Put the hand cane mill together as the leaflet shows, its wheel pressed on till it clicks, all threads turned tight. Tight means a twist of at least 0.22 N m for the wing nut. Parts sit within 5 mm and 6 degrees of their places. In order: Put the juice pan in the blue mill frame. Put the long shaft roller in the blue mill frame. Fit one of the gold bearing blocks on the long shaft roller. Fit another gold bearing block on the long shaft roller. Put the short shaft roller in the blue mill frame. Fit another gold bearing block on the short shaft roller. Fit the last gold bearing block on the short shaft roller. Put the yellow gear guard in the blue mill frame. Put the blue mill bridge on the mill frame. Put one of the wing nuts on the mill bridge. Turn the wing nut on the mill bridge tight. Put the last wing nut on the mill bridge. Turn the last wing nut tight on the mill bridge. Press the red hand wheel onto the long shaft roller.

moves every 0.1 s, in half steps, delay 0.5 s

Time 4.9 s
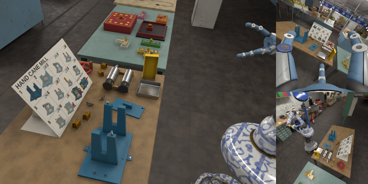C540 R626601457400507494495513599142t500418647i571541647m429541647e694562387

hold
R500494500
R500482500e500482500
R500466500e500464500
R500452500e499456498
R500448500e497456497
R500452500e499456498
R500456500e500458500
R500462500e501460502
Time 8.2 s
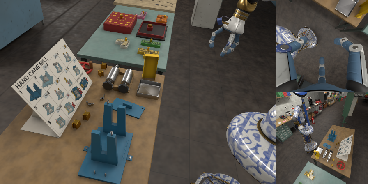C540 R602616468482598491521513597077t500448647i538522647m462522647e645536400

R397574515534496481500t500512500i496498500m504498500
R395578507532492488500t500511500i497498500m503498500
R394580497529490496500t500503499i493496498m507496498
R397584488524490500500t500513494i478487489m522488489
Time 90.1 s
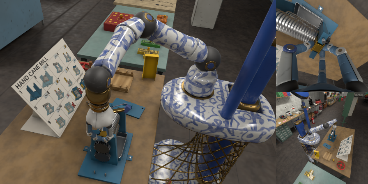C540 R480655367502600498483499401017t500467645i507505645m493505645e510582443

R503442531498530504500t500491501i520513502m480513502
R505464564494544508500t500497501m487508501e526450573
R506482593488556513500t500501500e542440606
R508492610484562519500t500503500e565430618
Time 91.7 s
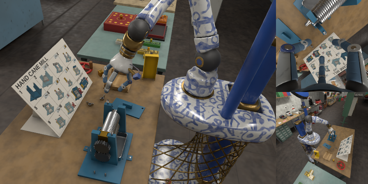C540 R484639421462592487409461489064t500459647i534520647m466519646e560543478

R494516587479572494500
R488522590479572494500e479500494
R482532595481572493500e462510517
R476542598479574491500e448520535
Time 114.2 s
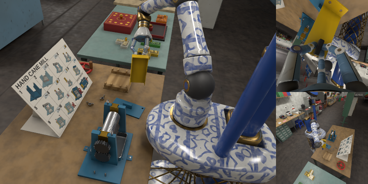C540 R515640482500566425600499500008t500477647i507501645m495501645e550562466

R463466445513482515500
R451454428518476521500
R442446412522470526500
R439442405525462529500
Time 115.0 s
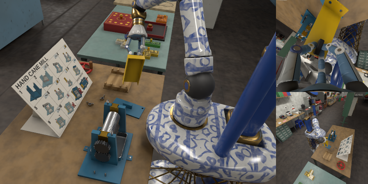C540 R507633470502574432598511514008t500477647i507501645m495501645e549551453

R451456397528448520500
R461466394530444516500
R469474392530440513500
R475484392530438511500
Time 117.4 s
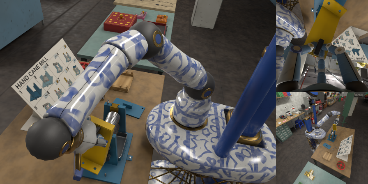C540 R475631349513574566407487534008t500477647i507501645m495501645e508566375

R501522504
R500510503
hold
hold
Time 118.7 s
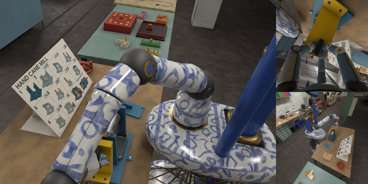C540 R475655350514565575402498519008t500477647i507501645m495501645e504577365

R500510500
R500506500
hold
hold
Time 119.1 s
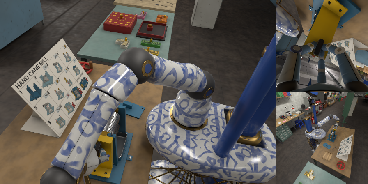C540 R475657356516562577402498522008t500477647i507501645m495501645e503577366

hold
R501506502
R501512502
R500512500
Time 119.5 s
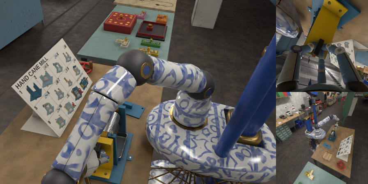C540 R475659356516562577402498522008t500477647i507501645m495501645e503579366

R502510499
hold
hold
hold
Rt500504500i498501500m501501500
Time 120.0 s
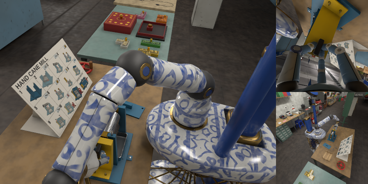C540 R475661356516562577402498522008t500477647i507501645m495501645e502579366

R499500498t500501500i500499500m501500500
Rt500499500i501500500m499500500
R499498496t500499499i502500499m499500499
R497488487t500499499i502500499m498500499
R495476476t500498499i502501499m498501499
R494462466500502503500t500493499i512508501m487507501
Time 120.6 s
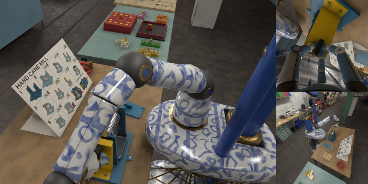C540 R475662356516562577402498522009t500476648i507502645m494502645e502580365

R494446466497504505500t500489499i516511502m482511502
R496424480486506515500t500493500i514511502m484510502
R500410500477510525500t500499500i509507501m491507501
R507410526468512530500t500504500
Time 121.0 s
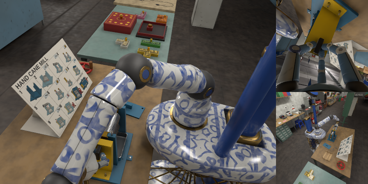C540 R474660354516562577402498522013t500473648i509502644m493503645e502581365

R511424543462512533500t500505500m498502500e565380600
R514450549453514538500m499501500
R516474549448518540500
R519488558445520537500
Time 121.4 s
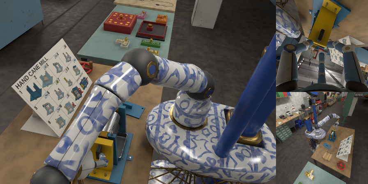C540 R473647348513569572404492525043t500464647i523512646m477512646e506576364

R520494572447522533500
R524498585453526528500
R527498596456530522500
R529498607459536514500
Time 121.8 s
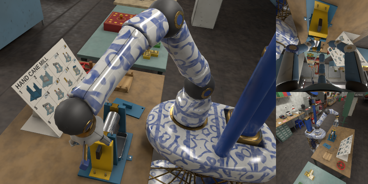C540 R475635356498589546411478540044t500469647i526515646m474515646e520551383

R531498618467542508500
R532504623480548496500
R532510623493552485500
R530526620502556477500
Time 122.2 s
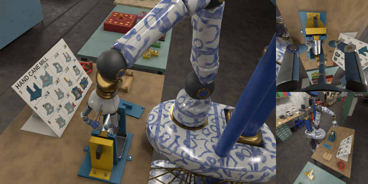C540 R480634371481597512426478563044t500470647i526515646m474515646e549536400

R529544615509556474500
R525564608510554475500
R524578601510552481500
R526588594508548488500
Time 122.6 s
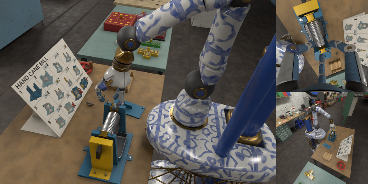C540 R486635397480598498452491587044t500470647i526515646m474515646e569535403

R525592590505546496500
R522592587500540500500
R521588582494536502500
R519580574493530504500
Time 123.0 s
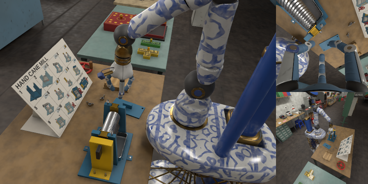C540 R493645421497600506490493599044t500470647i526515646m474515646e561535405

R517568562494522502500
R512556545496514501500
R508548530496510501500
R505536515
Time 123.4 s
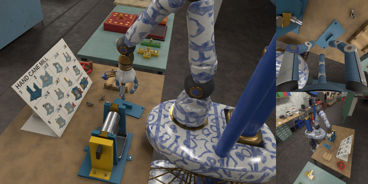C540 R498664440502600506522494597044t500470647i526515646m474515646e545537415

R501524504
hold
hold
R500500500
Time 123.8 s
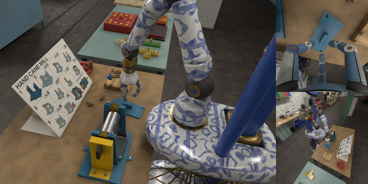C540 R501678452501600501537499593044t500470647i526515646m474515646e534544428

hold
hold
hold
R498512501t500501500i499500500m501500500
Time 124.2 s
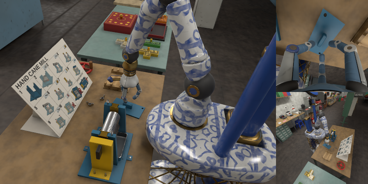C540 R502682453501600500538500593044t500470647i526515646m474515646e530547432

R500524503
R501536504
R501540504
R501536502
R500528500
R502522499
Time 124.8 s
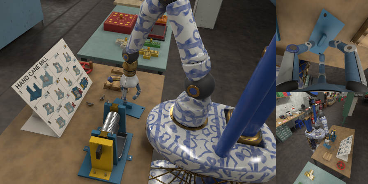C540 R501683453501600500538500593044t500470647i526515646m474515646e529548433

R500516500
R500508500
hold
hold
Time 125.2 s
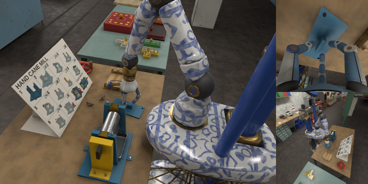C540 R502691454501600500538500593042t500471647i525515646m475515646e523553437

hold
Rt500506500i496498500m504497500
Rt500512500i491495500m509494500
Rt500513500i490494500m510494500
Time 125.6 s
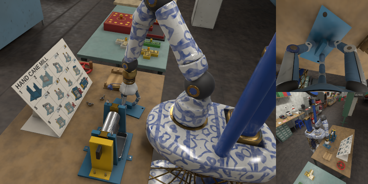C540 R501695454501600500538500593042t500471647i525515646m475515646e521555439

Rt500513500i490494500m510494500
Rt500506500i491495500
Rt500500499i501500500m505497500
Rt500505498i499498499m502498499
Rt500519491i483489489m517488489
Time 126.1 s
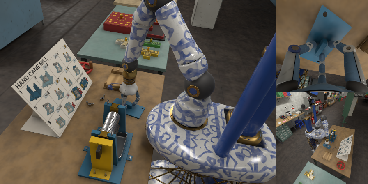C540 R502695454501600500538499593034t500476647i522513646m478513647e521555439

Rt500532481i468480474m531481474
Rt500540471i462476461m537476461
Rt500539470i471476468m530476467
Ri472476469m529476468
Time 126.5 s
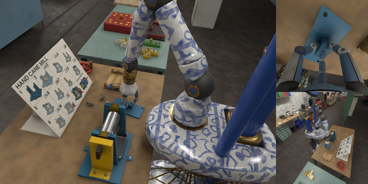C540 R502695454501600500538500593018t500482648i514509648m486509648e521555439

Rt500537472i469477466m531477465
hold
Rt500537473
R500488500
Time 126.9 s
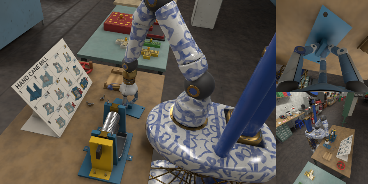C540 R502695454501600500538500593007t500485647i505508643m495508643e521555439

R500472500
R500448497
R500430494500498500500
R501408486500490500500
R500392473500480500500
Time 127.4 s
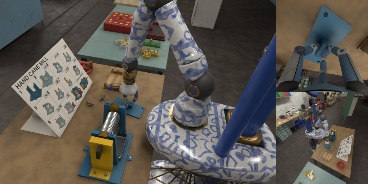C540 R502695454501600500538500593007t500485647i505509643m495509643e521555439

R503382461500472500500
R503376455500466500500
R501370452498460501500
R501370446497456500500
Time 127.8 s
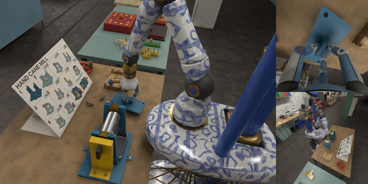C540 R502684453501600500537499593007t500485647i505509643m495509643e527549434

R503382434499452498500
R505400411499448498500
R506426391499446498500
R506454376499448498500
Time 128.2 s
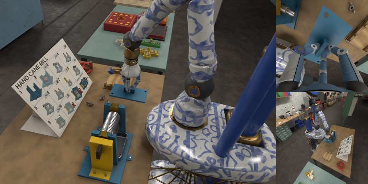C540 R502659444500600501515499599007t500485647i505509643m495509643e546538418

R508474369497452500500e543508473
R508486369497458500500
R509492379497464500500
R508494393497470500500
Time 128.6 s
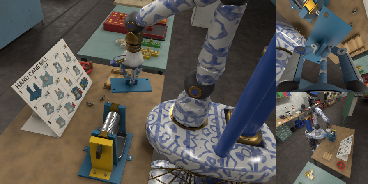C540 R503637428500600501479499598007t500485647i505509643m495509643e567534403

R506494410497476500500
R504494425497484500500
R502494445497490500500
R500494463497492500500
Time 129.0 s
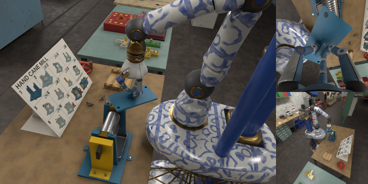C540 R505632401500600502448499586007t500485647i505509643m495509643e578536397

R500494479
hold
hold
hold
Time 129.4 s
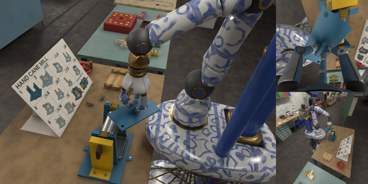C540 R507632383500600501436499577007t500485647i505509643m495509643e579536398

R500496500 B501497497
B504488487
B508476473
B512463459
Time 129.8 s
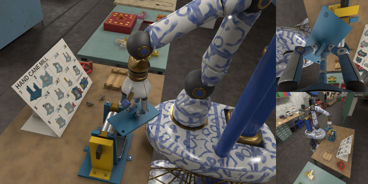C540 R507632379500600501434500575007t500485647i505509643m495509643e578536398

B515453448
B517446440
B518442435
B518440433
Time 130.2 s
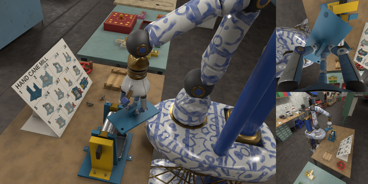C540 R506632384500600501436500577007t500485647i505509643m495509643e577536400

B517442436
B516448441
B514456450
B511465461
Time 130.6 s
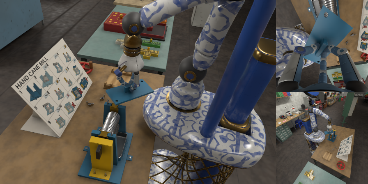C540 R502632419500600500449500586007t500485647i505509643m495509643e575536420

B508477475
B504490489
hold
hold
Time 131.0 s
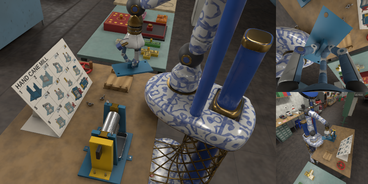C540 R504632458500600500466500594007t500485647i505509643m495509643e577536447

hold
hold
hold
hold
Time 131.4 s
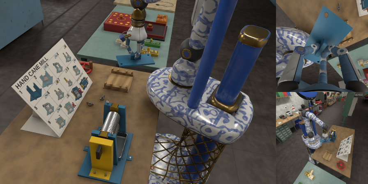C540 R507632472500600500472500596007t500485647i505509643m495509643e579536458

R497494487500496500500
R489496469500490500500
R481496450500482500500
R475496434500476500500
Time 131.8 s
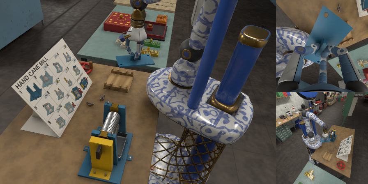C540 R507632471500600500472500596007t500485647i505509643m495509643e579536458

R466498415497466500500
R462498401497454500500
R458498391498444501500
R456498385498440501500
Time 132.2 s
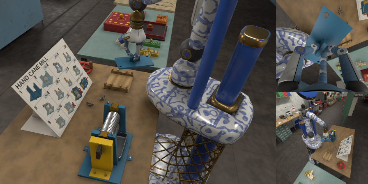C540 R505632467500600501467500594007t500485647i505509643m495509643e578535458

R456498385497438500500
R454498386497440500500
R458498394498446501500
R461500404498452501500
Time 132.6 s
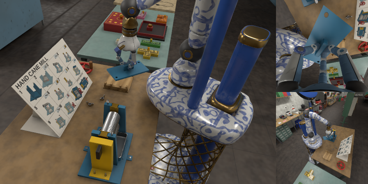C540 R498633448501600501441500581007t500485647i505509643m495509643e570535463

R466498415498460501500
R471498427497470500500
R479500442497478500500
R484504461498486501500
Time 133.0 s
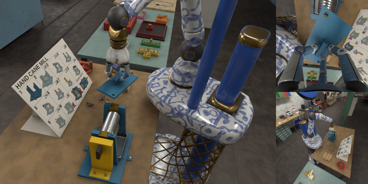C540 R488634423501600501412500548007t500485647i505509643m495509643e548538470

R490508479
R498510494500498500500e484510500
R501506502
hold
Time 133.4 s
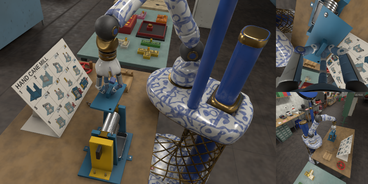C540 R482634405501600501402501522007t500485647i505509643m495509643e529545467

hold
hold
hold
hold
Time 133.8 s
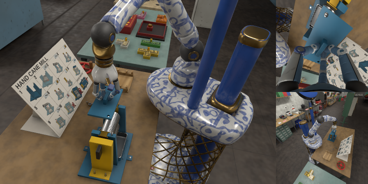C540 R480637401501600501402501517007t500485647i505509643m495509643e524549464

hold
R505498485
R512500468
R517504456502500499500
R516506454
R513506463
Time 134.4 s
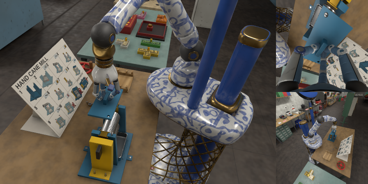C540 R480638401501600501402501517007t500485647i505509643m495509643e523549464

R510506475500498500500
R506506489
R502508499
R500508500
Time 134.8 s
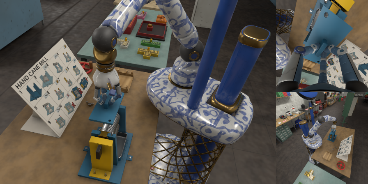C540 R482639395501600501401501517007t500485647i505509643m495509643e522551461

R500506500
R501502502
hold
hold
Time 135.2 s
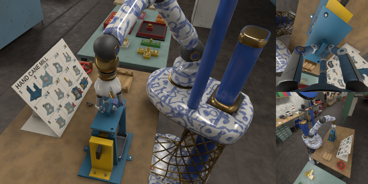C540 R484641389501600502401501516007t500485647i505509643m495509643e520553457

hold
R501502502
R501508502
R501510502
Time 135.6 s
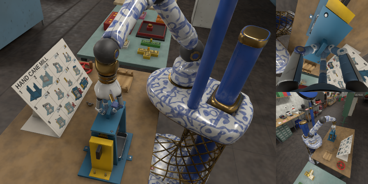C540 R484644389501600502401501516007t500485647i505509643m495509643e519554456

R501508502
R501502502
hold
hold
